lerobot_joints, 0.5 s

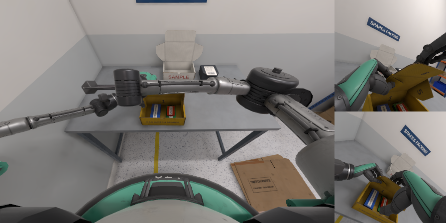R joints 77 10 -84 114 26 -105 91, 411 93 1102, 25 0 -97, 97 -1 25, 85, tips 15 -2 124, 21 98 125, 4 97 125, -12 96 122, -28 96 106. L joints 59 61 -92 96 54 27 72, 511 111 1029, 16 -93 -33, -91 0 -41, 1, tips 14 -36 124, 21 -50 124, 6 -52 123, -13 -53 121, -28 -52 109. Torso joints 366. Base. Head 0 52. Camera 85 0 1416, 60 0 -80, 0 -100 0
{"right_j1.pos": 77.2, "right_j2.pos": 10.4, "right_j3.pos": -84.2, "right_j4.pos": 114.1, "right_j5.pos": 25.9, "right_j6.pos": -105.2, "right_j7.pos": 91.0, "right_grip.pos": 88, "right_thumb_x.pos": 15.2, "right_thumb_y.pos": -2.3, "right_thumb_z.pos": 124.1, "right_index_x.pos": 20.9, "right_index_y.pos": 97.6, "right_index_z.pos": 125.2, "right_middle_x.pos": 4.5, "right_middle_y.pos": 97.5, "right_middle_z.pos": 125.3, "right_ring_x.pos": -12.4, "right_ring_y.pos": 96.5, "right_ring_z.pos": 121.6, "right_little_x.pos": -27.5, "right_little_y.pos": 96.5, "right_little_z.pos": 106.4, "left_j1.pos": 58.8, "left_j2.pos": 61.1, "left_j3.pos": -91.5, "left_j4.pos": 96.4, "left_j5.pos": 53.8, "left_j6.pos": 27.3, "left_j7.pos": 71.6, "left_grip.pos": 1, "left_thumb_x.pos": 13.6, "left_thumb_y.pos": -35.6, "left_thumb_z.pos": 124.1, "left_index_x.pos": 20.7, "left_index_y.pos": -50.4, "left_index_z.pos": 124.5, "left_middle_x.pos": 6.4, "left_middle_y.pos": -52.2, "left_middle_z.pos": 122.9, "left_ring_x.pos": -12.8, "left_ring_y.pos": -53.2, "left_ring_z.pos": 120.8, "left_little_x.pos": -28.0, "left_little_y.pos": -52.1, "left_little_z.pos": 108.8, "t1.pos": 366.3, "forward.pos": 0.0, "left.pos": 0.0, "turn_left.pos": 0.0, "pan.pos": 0.0, "tilt.pos": 51.5}

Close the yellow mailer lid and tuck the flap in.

{"right_j1.pos": 75.7, "right_j2.pos": 9.6, "right_j3.pos": -92.1, "right_j4.pos": 117.5, "right_j5.pos": 16.2, "right_j6.pos": -107.3, "right_j7.pos": 97.0, "right_grip.pos": 85, "right_thumb_x.pos": 15.2, "right_thumb_y.pos": -1.9, "right_thumb_z.pos": 124.1, "right_index_x.pos": 20.9, "right_index_y.pos": 94.3, "right_index_z.pos": 125.5, "right_middle_x.pos": 3.4, "right_middle_y.pos": 95.2, "right_middle_z.pos": 125.3, "right_ring_x.pos": -12.3, "right_ring_y.pos": 96.1, "right_ring_z.pos": 121.5, "right_little_x.pos": -27.5, "right_little_y.pos": 96.6, "right_little_z.pos": 106.4, "left_j1.pos": 66.6, "left_j2.pos": 62.2, "left_j3.pos": -97.4, "left_j4.pos": 98.5, "left_j5.pos": 50.3, "left_j6.pos": 19.0, "left_j7.pos": 86.2, "left_grip.pos": 0, "left_thumb_x.pos": 20.2, "left_thumb_y.pos": -75.5, "left_thumb_z.pos": 102.4, "left_index_x.pos": 19.3, "left_index_y.pos": -34.3, "left_index_z.pos": 115.9, "left_middle_x.pos": 4.4, "left_middle_y.pos": -43.3, "left_middle_z.pos": 118.5, "left_ring_x.pos": -10.9, "left_ring_y.pos": -45.9, "left_ring_z.pos": 117.0, "left_little_x.pos": -26.6, "left_little_y.pos": -50.0, "left_little_z.pos": 108.2, "t1.pos": 366.1, "forward.pos": -0.1, "left.pos": 0.1, "turn_left.pos": 0.0, "pan.pos": -0.1, "tilt.pos": 51.5}
